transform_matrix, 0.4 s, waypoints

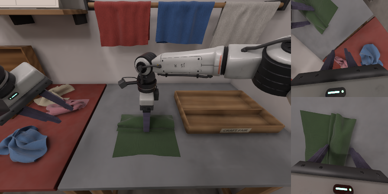R 510 -4 19, 0 0 -100, 100 0 0, 92. L 424 270 147, 46 -9 -89, -70 58 -42, 40. Base. Camera 157 0 413, 80 0 -60, 0 -100 0
right matrix: -0.001 1.000 -0.002 0.510 1.000 0.001 0.001 -0.004 0.001 -0.002 -1.000 0.019; gripper: 0.092
left matrix: -0.546 -0.703 0.456 0.424 -0.813 0.576 -0.085 0.270 -0.203 -0.417 -0.886 0.147; gripper: 0.040
base: 0.000 0.000 0.000

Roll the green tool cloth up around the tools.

right matrix: -0.001 1.000 -0.002 0.512 1.000 0.001 0.001 -0.004 0.001 -0.002 -1.000 0.019; gripper: 0.086
